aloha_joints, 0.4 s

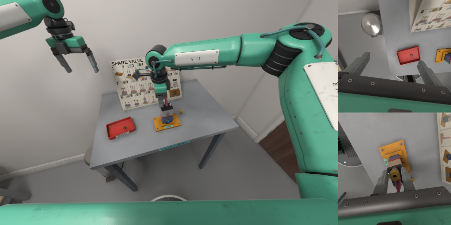R joints 110 12 -104 92 -71 80 -23, 557 36 167, 1 0 -100, 99 16 1, 29. L joints 124 50 -109 83 110 -100 31, 626 378 302, 0 0 -100, 0 -100 0, 110. Torso joints 588. Camera 137 1 530, 69 -1 -72, -1 -100 0
[2.159, 0.878, -1.904, 1.446, 1.917, -1.745, 0.537, 1.00, 1.928, 0.216, -1.811, 1.610, -1.234, 1.400, -0.405, 0.27, 0.588]

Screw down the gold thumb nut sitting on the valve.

[2.159, 0.878, -1.903, 1.446, 1.917, -1.746, 0.537, 1.00, 1.864, 0.237, -1.729, 1.625, -1.295, 1.468, -1.332, 0.27, 0.587]
